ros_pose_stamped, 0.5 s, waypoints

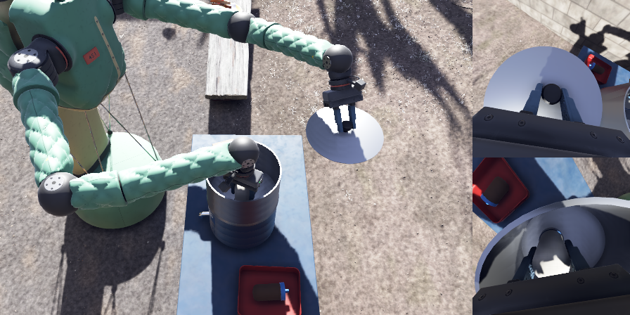R 877 -322 941, 1 0 -100, -100 6 -1, 51. L 1111 -47 1074, 41 -47 -78, -75 -66 0, 33. Base. Camera 1163 -1043 2144, -24 56 -80, 92 39 0
right_pose: {position: {x: 0.8771, y: -0.3220, z: 0.9408}, orientation: {x: -0.684, y: 0.729, z: -0.002, w: 0.002}}
right_gripper: {position: 0.0514}
left_pose: {position: {x: 1.1113, y: -0.0475, z: 1.0736}, orientation: {x: 0.861, y: -0.388, z: 0.298, w: 0.136}}
left_gripper: {position: 0.0332}
base: {forward: 0.0000, left: 0.0000, turn_left: 0.000}

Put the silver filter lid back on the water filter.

right_pose: {position: {x: 0.8764, y: -0.3205, z: 0.9409}, orientation: {x: -0.486, y: 0.874, z: -0.002, w: 0.001}}
right_gripper: {position: 0.0387}
left_pose: {position: {x: 1.1113, y: -0.0473, z: 1.0743}, orientation: {x: 0.861, y: -0.387, z: 0.299, w: 0.137}}
left_gripper: {position: 0.0214}
